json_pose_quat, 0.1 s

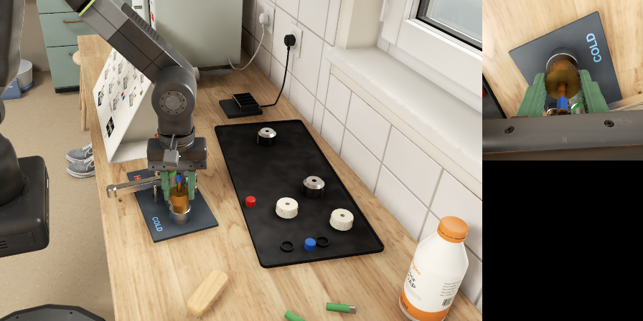R 442 -180 79, 0 0 -100, -97 23 0, 37. Base. Camera 299 -918 670, 29 78 -56, 95 -32 4
{"arm": {"position": [0.442, -0.180, 0.079], "rotation": [0.001, -0.620, 0.784, 0.000], "gripper": 0.037}, "base": [0.000, 0.000, 0.000]}

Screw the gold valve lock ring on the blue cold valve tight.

{"arm": {"position": [0.442, -0.181, 0.080], "rotation": [0.001, -0.420, 0.907, 0.000], "gripper": 0.027}, "base": [0.000, 0.000, -0.001]}
